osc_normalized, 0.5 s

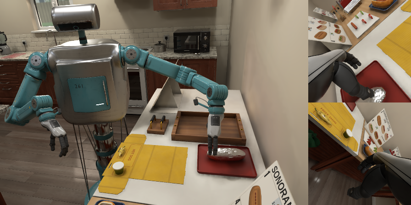R 407 -98 117, 23 -18 -96, 60 80 0, 59, tips 15 10 124, 21 84 125, 4 84 125. L 444 562 113, -19 3 -98, -96 22 19, 74, tips 15 -2 124, 21 -91 126, 4 -91 126. Base. Camera 1200 327 670, -91 1 -41, 4 100 -7

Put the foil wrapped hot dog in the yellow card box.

[0.000, 0.000, 0.000, 0.000, 0.000, 0.000, -0.24, 0.000, 0.000, 0.000, 0.000, 0.000, 0.000, 0.000, 0.000, 0.000, -0.169, 0.444, 0.023, 0.019, 0.049, 0.081, -0.56, 0.000, 0.000, 0.000, 0.000, 0.000, 0.000, 0.000, 0.000, 0.000, 0.000, 0.000, 0.000]
